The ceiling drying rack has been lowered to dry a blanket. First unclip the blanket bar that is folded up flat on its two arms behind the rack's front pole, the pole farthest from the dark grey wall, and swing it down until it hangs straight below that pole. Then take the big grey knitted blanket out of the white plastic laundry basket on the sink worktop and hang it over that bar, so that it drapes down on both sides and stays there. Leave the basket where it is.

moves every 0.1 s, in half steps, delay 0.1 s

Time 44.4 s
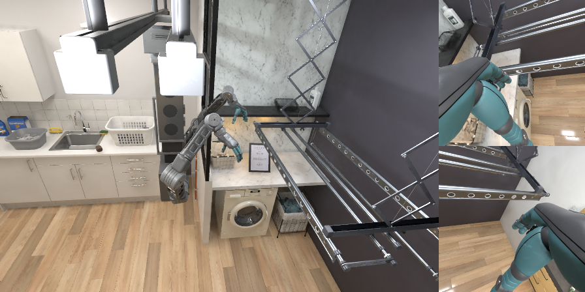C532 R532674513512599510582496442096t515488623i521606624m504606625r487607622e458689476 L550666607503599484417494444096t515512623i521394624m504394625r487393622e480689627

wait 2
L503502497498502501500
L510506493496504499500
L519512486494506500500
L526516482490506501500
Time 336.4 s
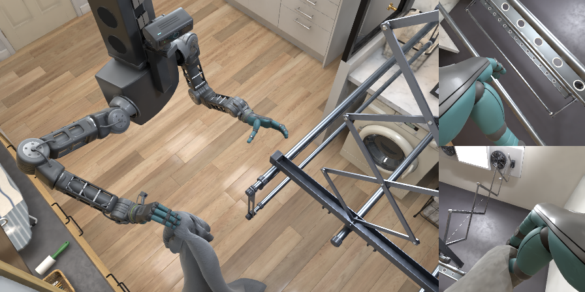C559 R456780349593516467515401495007t513525624i521547624m504548626r489543619e333765399 L537823450514506401401508486096t515531612i521376612m504375614r488375610e460873555

R573464443499476497500 L502488475495502502500e524494487
R569472450499478496500 L502488477497502503500e521494488
R560478457499482496500 L502490482e519496490
R554480462499484496500t507547478 L504490482497502503500e518494491
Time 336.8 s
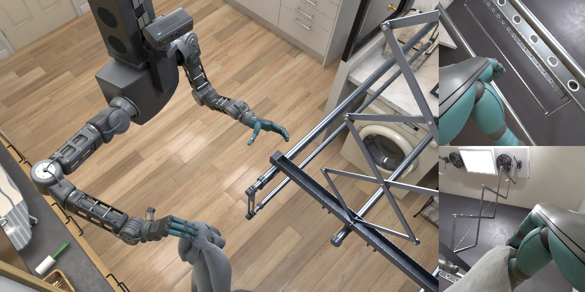C559 R471775339597516484516401498008t513524624i521547624m504548626r489543619e343781387 L537820446513504401401505487096t515531612i521376612m504375614r488375610e464872553

R559480466499482496500e582610465 L502492482e517494493
R568480471499480497500 L503490480497502503500e518494491
R583478482499476497500 L502490477e519494490
R592480492499474497500 L504490478497502503500e520494490
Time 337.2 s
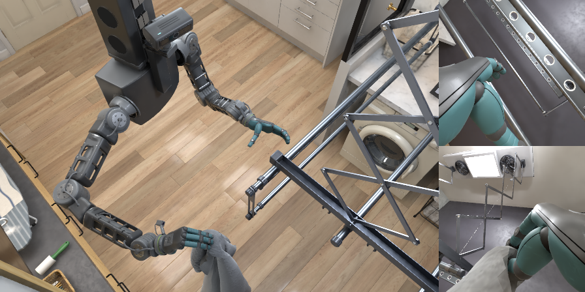C559 R483774332599517496517401500008t513524624i521547625m504548626r489542619e358802380 L537818442512503401401503488096t515531612i521376612m504375614r488375610e468870551

R593484507499474497500 L502490475e522492491
R593486520499474497500 L502492475497502503500e522492491
R589488531501476498500 L502492475e522490491
R584488538501478498500 L504492476497502501500e522490491
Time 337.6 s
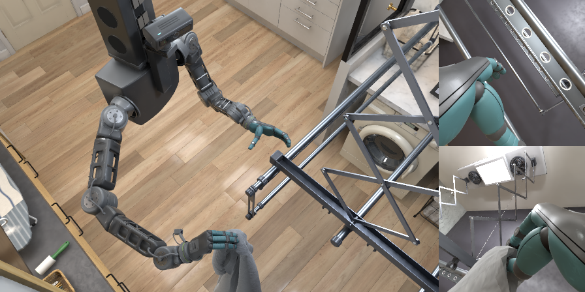C559 R502774334597518514517402503008t514524624i521547625m504547626r489542619e382807376 L538817437511501401401501489096t515531612i521376612m504375614r488375610e472869548

R577490540501480498500 L502492475e522490491
R572492542499480497500 L504494478499502502500e522490493
R566492547499482497500 L504496478499502502500e522490493
R560490551501484498500 L502496475e522490493
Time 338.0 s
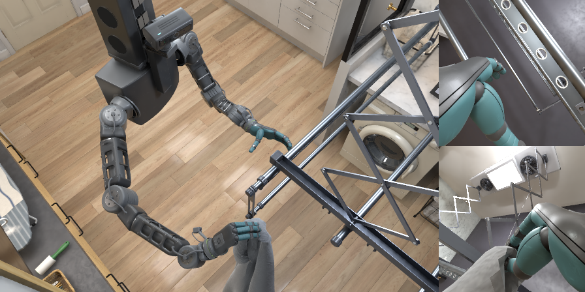C559 R518775343594519528518402506008t514524624i521547625m504547626r489542619e401805378 L538815433510500400400500490096t515531612i521376612m504375614r488375610e477867547

R555490553501484498500 L502496475e520490492
R551490554501486496500 L502496477500502500500e519490494
R546490555501486496500 L502498477e519490494
R540492554501488496500 L504500478500502500500e521490495
